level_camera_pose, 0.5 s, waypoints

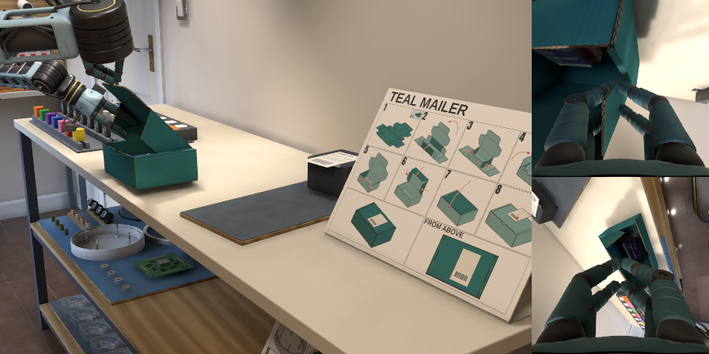R -329 185 1445, 37 88 29, -92 40 -4, 0, tips 18 -6 132, 19 9 131, -19 7 131, -19 -8 131. L -354 345 1654, 81 59 7, -24 22 94, 0, tips 18 3 130, 19 -10 131, -19 -10 131, -19 4 129. Base. Camera 1275, 0 28 96, 100 1 0
R418546611537588529408540496000t500500500i500500500m500500500r500500500 L412586663581559507476522594000t500500500i500500500m500500500r500500500 B500500500

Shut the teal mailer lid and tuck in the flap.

R404551635559573535437568464000t500505498i500493498m500493498r500506498 L411586664581559507476522594000t500487493i500522488m500522488r500483490
